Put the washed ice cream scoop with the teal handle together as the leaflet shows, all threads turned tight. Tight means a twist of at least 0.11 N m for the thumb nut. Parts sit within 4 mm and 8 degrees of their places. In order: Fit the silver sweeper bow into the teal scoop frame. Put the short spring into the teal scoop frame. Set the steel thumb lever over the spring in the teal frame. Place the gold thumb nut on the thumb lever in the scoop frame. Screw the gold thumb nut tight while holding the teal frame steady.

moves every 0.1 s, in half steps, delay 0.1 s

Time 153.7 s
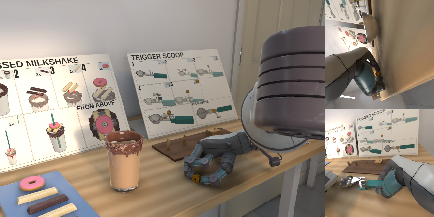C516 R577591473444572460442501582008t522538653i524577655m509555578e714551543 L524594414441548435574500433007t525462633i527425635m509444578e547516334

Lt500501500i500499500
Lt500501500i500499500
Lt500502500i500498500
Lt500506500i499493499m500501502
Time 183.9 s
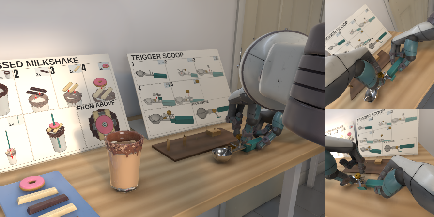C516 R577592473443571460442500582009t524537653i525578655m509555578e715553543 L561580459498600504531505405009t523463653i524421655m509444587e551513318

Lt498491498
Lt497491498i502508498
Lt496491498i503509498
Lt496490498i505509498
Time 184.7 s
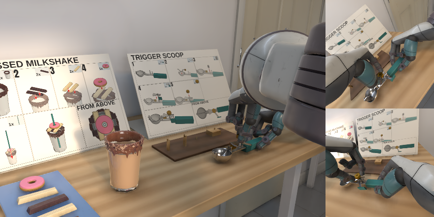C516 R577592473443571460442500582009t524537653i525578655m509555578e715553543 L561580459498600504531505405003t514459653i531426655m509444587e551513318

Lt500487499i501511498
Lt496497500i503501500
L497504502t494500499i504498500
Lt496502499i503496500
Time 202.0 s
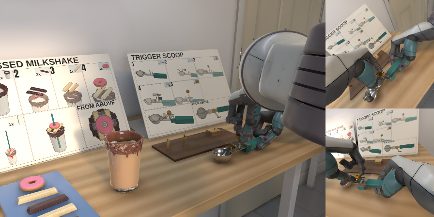C516 R577592473443571460442500582009t524537653i525578655m509555578e715553543 L561580459499600504531504405005t517459653i528424655m509444587e551513319

Lt497487499i504512498
Lt499487498i502511497
Lt496496500i504503500
Lt495499500i504499500
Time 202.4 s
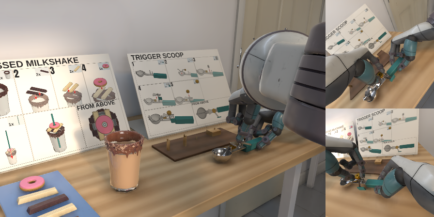C516 R577592473443571460442500582009t524537653i525578655m509555578e715553543 L561580459499600504531504405000t509455654i537430655m509444587e551513319

Lt494501500i504497500
Lt498503499i501496500
Lt505507499i495493500
Lt514509500i488491500
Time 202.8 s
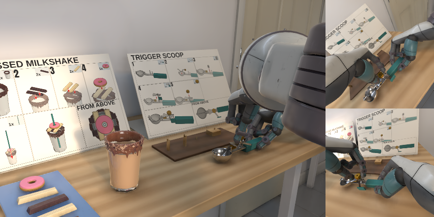C516 R577592473443571460442500582009t524537653i525578655m509555578e715553543 L561580459499600504531504405000t504456654i540427655m509444587e551513319

Lt517509500i484493500
Lt513504500i488497500
Lt507497499i495504499
Lt503491498i500510498
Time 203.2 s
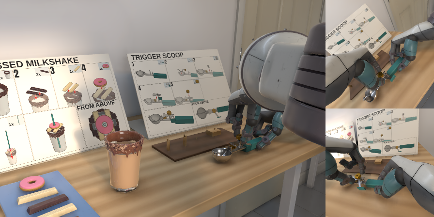C516 R577592473443571460442500582009t524537653i525578655m509555578e715553543 L561580459499600504531504405012t522464653i523419655m509444587e551513319

Lt501489498i501511498
Lt498491498i501509498
Li502509498
Lt496491498i503509498
Lt495490498i505510498
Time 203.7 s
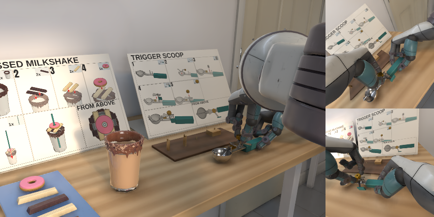C516 R577592473443571460442500582009t524537653i525578655m509555578e715553543 L561580459499600504531504405006t522460653i524423655m509444587e551513319

Lt494489499i506510498
Lt495488499i506511498
Lt496487498i505512497
Lt498487498i503512497
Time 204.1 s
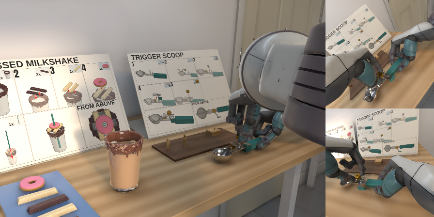C516 R577592473443571460442500582009t524537653i525578655m509555578e715553543 L561580459499600504531504405003t514458654i531425655m509444587e551513319

Lt500488498
Lt496498500i503501500
Lt495501500i505498500
Lt496503500i504497500
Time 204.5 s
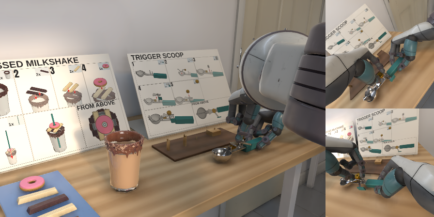C516 R577592473443571460442500582009t524537653i525578655m509555578e715553543 L561580459499600504531504405000t508454653i537430655m509444587e551513319

Lt502506500i499494500
Lt510509500i490491500
Lt516509500i484491500
Lt515505499i486495500
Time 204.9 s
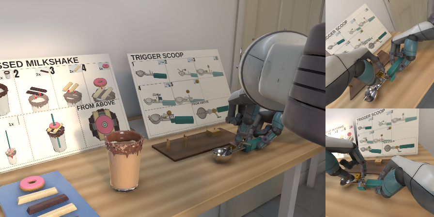C516 R577592473443571460442500582009t524537653i525578655m509555578e715553543 L561580459499600504531504405005t508459654i537424655m509444587e551513319

Lt509500499i492501500
Lt504493499i498508499
Lt501489499i501512499
Lt499490498i502510498
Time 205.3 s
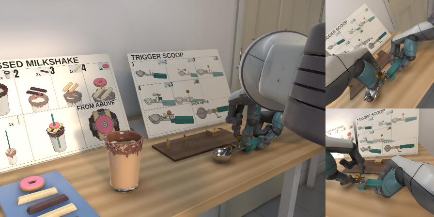C516 R577592473443571460442500582009t524537653i525578655m509555578e715553543 L561580459499600504531504405009t523462653i523421655m509444587e551513319

Lt498492498i502509498
Lt497491498i503509497
Lt496491498i504510497
Lt495490498i505510497
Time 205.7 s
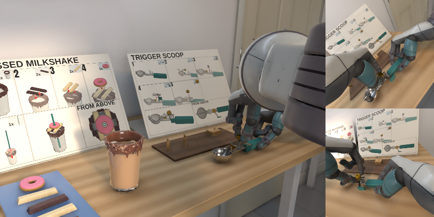C516 R577592473443571460442500582009t524537653i525578655m509555578e715553543 L561580459499600504531504405006t521460653i525423655m509444587e551513319

Lt495489498i505511497
Lt496488499i505511498
Lt497487499i504512498
Li502511498
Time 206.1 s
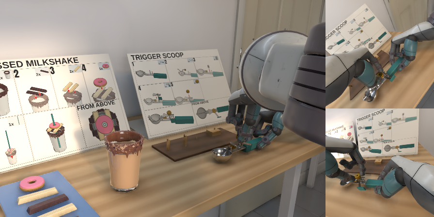C516 R577592473443571460442500582009t524537653i525578655m509555578e715553543 L561580459499600504531504405001t512457653i533427655m509444587e551513319

Lt496497500i503503500
L497504502t495500500i504499500
Lt495501500i505498500
Lt499504500i501495500
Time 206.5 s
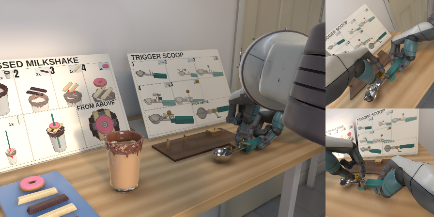C516 R577592473443571460442500582009t524537653i525578655m509555578e715553543 L561580459499600504531504405000t506455654i538429655m509444587e551513319

Lt507508500i494492500
Lt515510500i487491500
Lt517508500i485493500
Lt512502499i490499500
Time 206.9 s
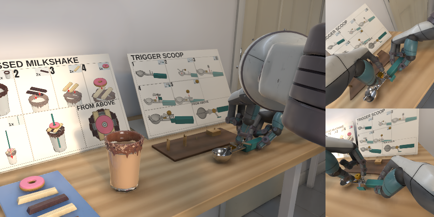C516 R577592473443571460442500582009t524537653i525578655m509555578e715553543 L561580459499600504531504405008t511461654i533421655m509444587e551513319

Lt506495498i496505499
Lt502490498i500511498
Lt501489498i501511498
Lt498492499
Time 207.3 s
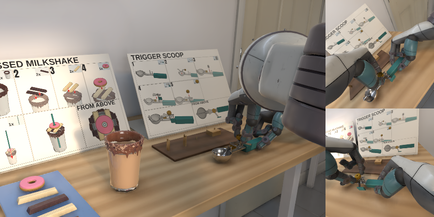C516 R577592473443571460442500582009t524537653i525578655m509555578e715553543 L561580459499600504531504405007t523461653i524422655m509444587e551513319

Lt497492498i502509498
Lt496491498i504509497
Lt495490498i505510497
Lt495489498i506510497
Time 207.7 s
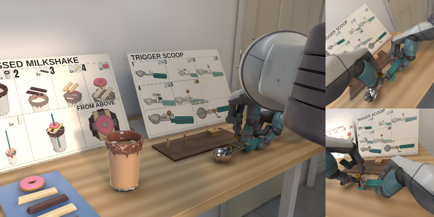C516 R577592473443571460442500582009t524537653i525578655m509555578e715553543 L561580459499600504531504405006t520460653i525423655m509444587e551513319

Lt495488499i505511498
Lt496487499i504512498
Lt498487499i503512498
hold
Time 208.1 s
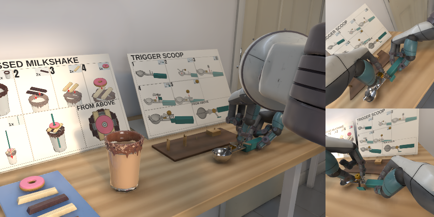C516 R577592473443571460442500582009t524537653i525578655m509555578e715553543 L561580459499600504531504405000t510456654i534428655m509444587e551513319

Lt496498499i504501499
Lt495501500i505497500
Lt497503500i503496500
Lt504507500i497493500
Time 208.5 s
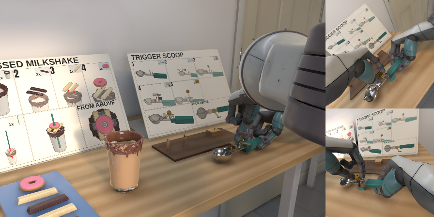C516 R577592473443571460442500582009t524537653i525578655m509555578e715553543 L561580459499600504531504405000t506454653i539429655m509444587e551513319

Lt512509500i489491500
Lt517509499i484492500
Lt514505499i487496500
Lt508499499i493503500
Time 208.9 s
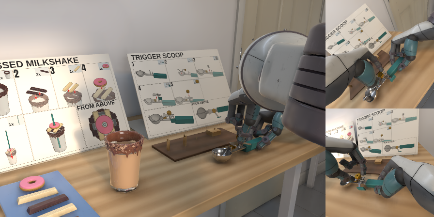C516 R577592473443571460442500582009t524537653i525578655m509555578e715553543 L561580459499600504531504405011t518463653i527419655m509444587e551513319

Lt503492499i499509499
Lt501489498i501511498
Lt498491499i501510498
Li502509498
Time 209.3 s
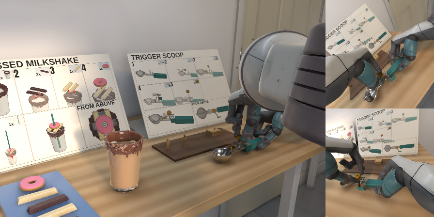C516 R577592473443571460442500582009t524537653i525578655m509555578e715553543 L561580459499600504531504405006t523460653i524423655m509444587e551513319

Lt496491498i503509498
Lt496491498i505509498
Lt495489498i506510497
Lt495488498i506511497
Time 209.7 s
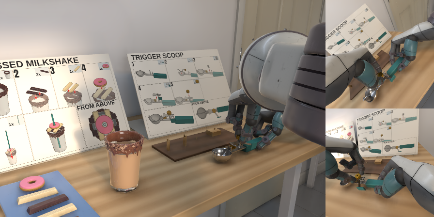C516 R577592473443571460442500582009t524537653i525578655m509555578e715553543 L561580459499600504531504405006t519460653i526423655m509444587e551513319

Lt496487498i505512497
Lt497487499i503512498
Lt499487499i501511498
Rt497511498i501486496 Lt496497500i503502500
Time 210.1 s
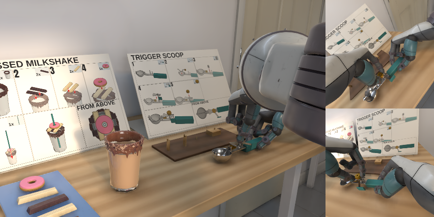C516 R577592473443571460442500582009t524537653i525578655m509555578e715553543 L561580459499600504531504405000t510455654i536429655m509444587e551513319

Lt495500500i504498500
Lt496502500i504497500
R499518498 Lt500505500i499494500
Lt508508500i492492500
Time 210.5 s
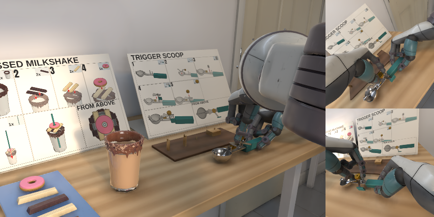C516 R577592473443571460442500582010t524536654i524577655m509555578e715553543 L561580459499600504531504405000t505455654i540428655m509444587e551513319

Lt515510500i485491500
Lt516508499i486494500
Lt511501499i491500500
Lt505494498i497507499
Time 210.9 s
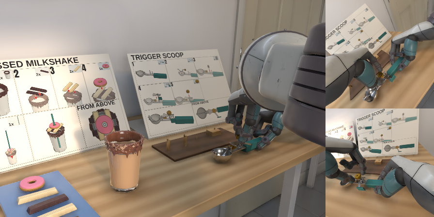C516 R577592473443571459442500581010t524537654i524577655m509555578e715553543 L561580459499600504531504405012t518464654i526419655m509444587e551513319

Lt502489498i501511498
Lt499490498i502511498
hold
Lt497491499i502509498
Lt496491498i504509497
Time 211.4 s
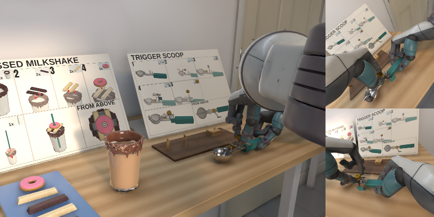C516 R577592473443571459442500581010t524537654i524577655m509555578e715553543 L561580459499600504531504405006t522461653i524423655m509444587e551513319

Lt495490498i505510497
Lt495488498i506511497
Lt495487498i505511497
Lt497487499i504512498
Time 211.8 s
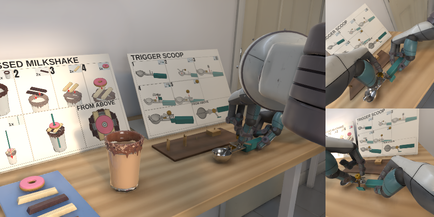C516 R577592473443571459442500581010t524537654i524577655m509555578e715553543 L561580459499600504531504405003t514458653i531425655m509444587e551513319

Lt498487499i502511498
Lt496497500i503503500
Lt496499500i504500500
Lt495502500i505498500
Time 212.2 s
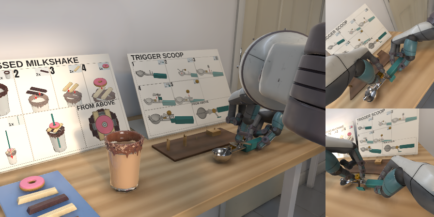C516 R577592473443571459442500582010t524537654i524577655m509555578e715553543 L561580459499600504531504405000t508454654i536429655m509444587e551513319

Lt498504500i502496500
Lt505507500i495492500
Lt514509500i488491500
Lt517508500i484493500
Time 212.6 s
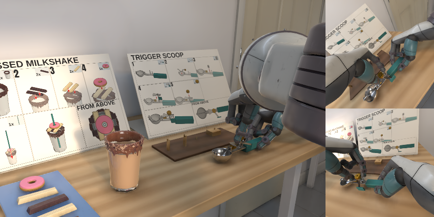C516 R577592473443571459442500581010t524537654i524577655m509555578e715553543 L561580459499600504531504405004t507459654i537424655m509444587e551513319

Lt513504499i489498500
Lt507497498i495504499
Lt503491498i500510498
Lt501489498i501511498
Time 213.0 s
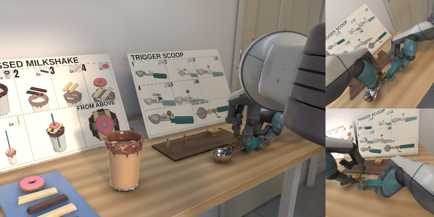C516 R577592473443571459442500581010t524537654i524577655m509555578e715553543 L561580459499600504531504405011t522463653i524420655m509444587e551513319

Lt498491499
Li502509498
Lt496491498i503509498
Lt496490498i505510498
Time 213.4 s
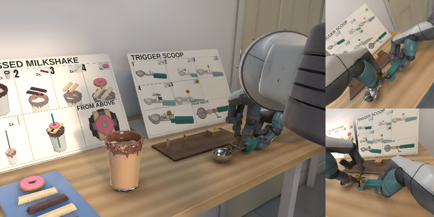C516 R577592473443571459442500581010t524537654i524577655m509555578e715553543 L561580459499600504531504405006t521460653i524423655m509444587e551513319

Lt495489498i506510497
Lt495488498i506511497
Lt496487498i505512497
Lt498487499
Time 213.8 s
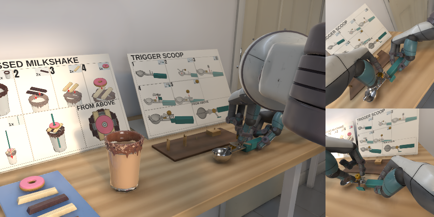C516 R577592473443571459442500581010t524537654i524577655m509555578e715553543 L561580459499600504531504405003t514458653i531426655m509444587e551513319

Lt500488499i501511498
Lt496498500i503501500
L497504502t495501499i505498500
Lt496502499i503496500
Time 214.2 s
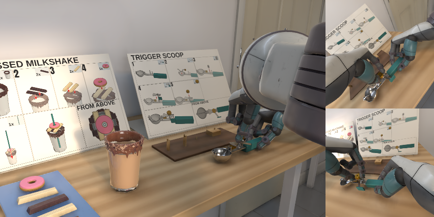C516 R577592473443571460442500582010t524537654i524577655m509555578e715553543 L561580459499600504531504405000t508454654i537430655m509444587e551513319

Lt502506500i498493500
Lt510509500i491491500
Lt516509500i485492500
Lt515505500i487496500
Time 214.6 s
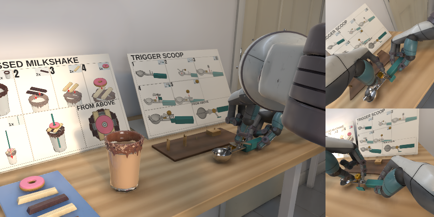C516 R577592473443571459442500581010t524537654i524577655m509555578e715553543 L561580459499600504531504405007t511461653i534422655m509444587e551513319

Lt509500500i492501500
Lt504493499i498507499
Lt502489498i501511498
Lt499490498i501510498
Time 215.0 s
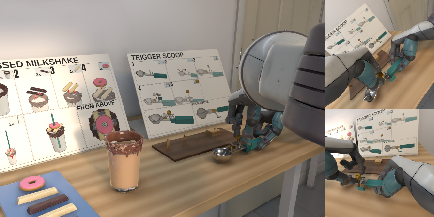C516 R577592473443571459442500581010t524537654i524577655m509555578e715553543 L561580459499600504531504405009t523462653i524421655m509444587e551513319

Lt498492498
Lt497492498i503509498
Lt496491498i505509498
Lt495490498i506510498
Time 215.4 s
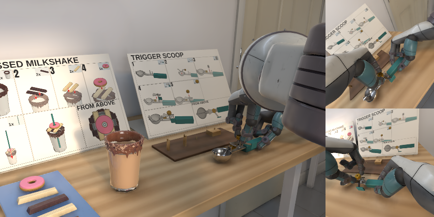C516 R577592473443571459442500581010t524537654i524577655m509555578e715553543 L561580459499600504531504405006t521460653i525423655m509444587e551513319

Lt495488499i506511498
Lt495487499i504511498
Lt497487498i503512497
Lt499487498
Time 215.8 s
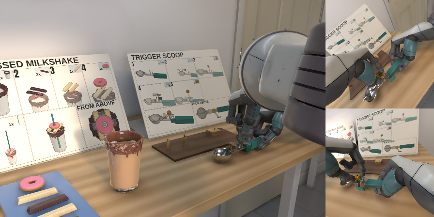C516 R577592473443571459442500582010t524537654i524577655m509555578e715553543 L561580459499600504531504405000t511456654i534428655m509444587e551513319

Lt496497500i503502500
Lt495500500i505499500
Lt495501500i505498500
Lt499504500i501495500
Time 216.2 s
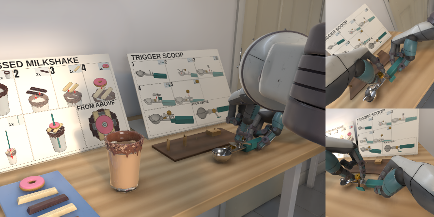C516 R577592473443571459442500581010t524537654i524577655m509555578e715553543 L561580459499600504531504405000t506455654i539429655m509444587e551513319

Lt507508500i494492500
Lt514509500i486491500
Lt517508499i485493500
Lt512502499i490499500
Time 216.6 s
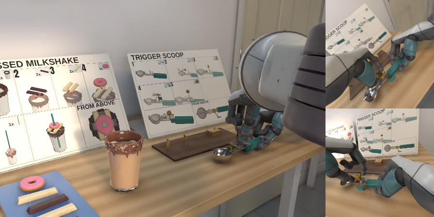C516 R577592473443571459442500581010t524537654i524577655m509555578e715553543 L561580459499600504531504405010t514462654i530420655m509444587e551513319

Lt506495499i496505499
Lt502490498i500511498
Lt501489498i501511498
Lt498491498
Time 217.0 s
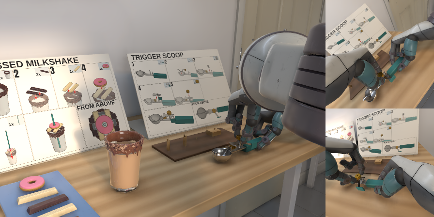C516 R577592473443571459442500581010t524537654i524577655m509555578e715553543 L561580459499600504531504405006t523460653i524423655m509444587e551513319

Lt497491498i502509498
Lt496491498i504509498
Rt497512496i502487496 Lt495490498i505510497
Lt494489498i506511497
Lt495488499i506511498
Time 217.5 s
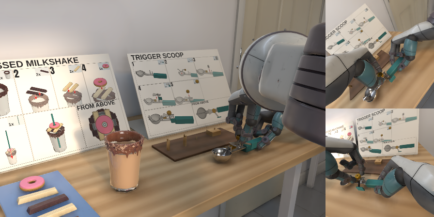C516 R577592473443571459442500581010t524537654i524577655m509555578e715553543 L561580459499600504531504405006t519460653i527423655m509444587e551513319

Lt496487499i504512498
Lt498487499i502511498
Li500510497
Lt496499500i504500500
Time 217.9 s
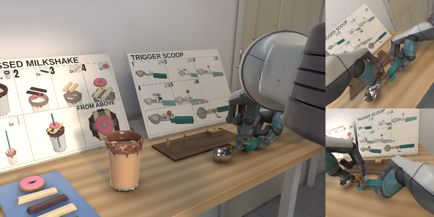C516 R577592473443572460442500582010t524536653i525577655m509555578e715553543 L561580459499600504531504405000t509455654i535429655m509444587e551513319

Lt495501500i505498500
Lt497503499i503496500
Lt503507500i497493500
Lt512509500i489491500
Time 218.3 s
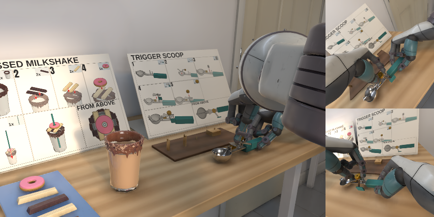C516 R577592473443572460442500582010t524536653i525577655m509555578e715553543 L561580459499600504531504405000t504455654i540428655m509444587e551513319

Lt517509500i485492500
Lt515505499i488496500
Lt508498499i493503500
Lt503492499i499509499
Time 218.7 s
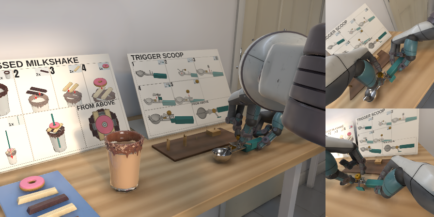C516 R577592473443572460442500582010t524536653i525577655m509555578e715553543 L561580459499600504531504405012t520464653i525419655m509444587e551513319

Lt501489498i501512498
Lt499491498
Lt498492498
Lt496491498i503509497
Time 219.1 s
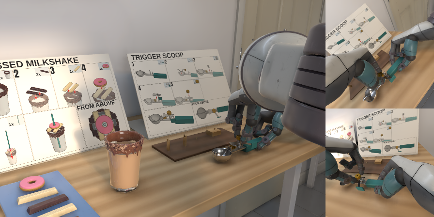C516 R577592473443572460442500582010t524536653i525577655m509555578e715553543 L561580459499600504531504405006t523460653i524423655m509444587e551513319

Lt495490498i505510497
Lt495489498i506510497
Lt495488499i506511498
Lt496487499i505511498
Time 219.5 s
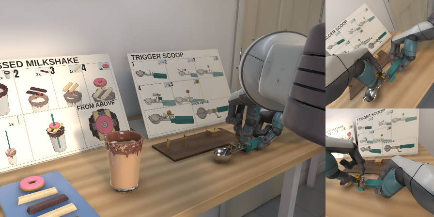C516 R577592473443572460442500582010t524536653i525577655m509555578e715553543 L561580459499600504531504405005t517459653i528424655m509444587e551513319

Lt497487499i503512498
Li501511497
Lt496497499i503502499
Lt495501500i505499500
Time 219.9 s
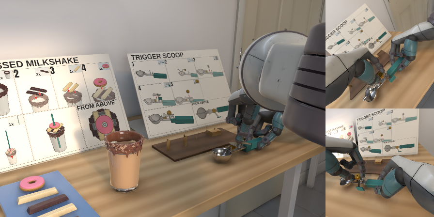C516 R577592473443572460442500582010t524536653i525577655m509555578e715553543 L561580459499600504531504405000t509454654i536429655m509444587e551513319

Li504497500
Lt501505499i500495500
Lt509508499i492492500
Lt515510499i485491500
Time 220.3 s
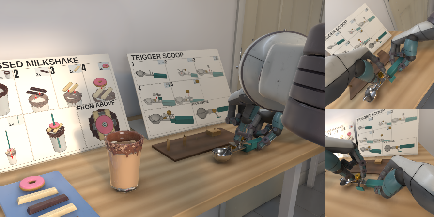C516 R577592473443572460442500582010t524536653i525577655m509555578e715553543 L561580459499600504531504405000t505456654i540427655m509444587e551513319

Lt516508500i486494500
Lt510501500i491500500
Lt505494499i497507499
Lt502489498i501511498
